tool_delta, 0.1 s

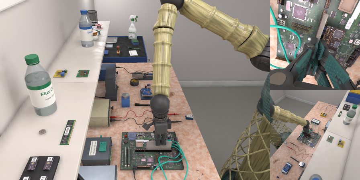R 139 761 696, 10 100 -1, -2 2 100, 2. Camera 839, 1 55 83, 100 -2 0

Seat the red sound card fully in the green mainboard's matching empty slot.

R500500500500500500524
